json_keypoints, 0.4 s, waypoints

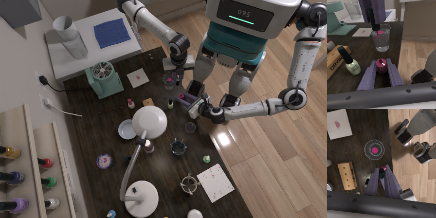R 377 -164 137, -1 -1 -100, -57 82 0, 16. L 390 -137 17, -29 -82 -50, -94 34 0, 31. Base. Camera 859 44 994, -34 -22 -91, -46 89 -4
{"right": {"points": [378.0, -163.1, 257.0, 387.6, -178.9, 137.1, 367.0, -149.0, 137.0]}, "left": {"points": [425.0, -39.4, 77.3, 365.8, -128.6, 17.4, 413.9, -145.8, 17.4]}, "base": [0.0, 0.0, 0.000]}

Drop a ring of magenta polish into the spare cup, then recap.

{"right": {"points": [390.7, -134.6, 224.8, 399.4, -147.0, 104.8, 382.3, -122.2, 104.8]}, "left": {"points": [425.0, -39.2, 77.3, 370.5, -130.2, 17.4, 409.4, -144.1, 17.4]}, "base": [0.3, 0.0, 0.000]}
